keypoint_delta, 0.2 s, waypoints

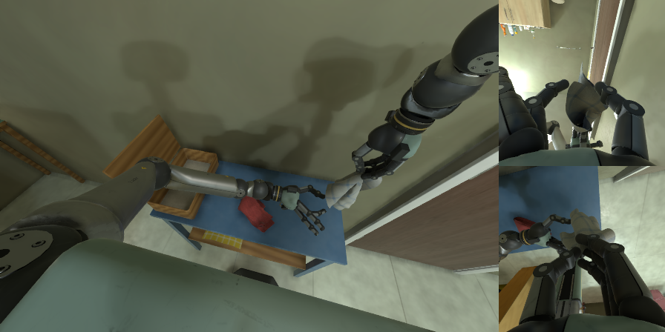R 318 362 276, -1 100 1, 94 1 -33, 0, tips 0 -10 145, 23 0 146, 0 6 148, -23 -2 146. L 261 562 270, 97 3 -24, 24 0 97, 40, tips 0 30 145, 23 -103 129, 0 -28 147, -23 -101 131. Base. Camera 728, 0 79 62, 100 0 0

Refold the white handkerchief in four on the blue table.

R500500500t500503499i500500500m500495498r500500500 L516498496501502505499502496t500500500i500500500m500500500r500498498 B500500500
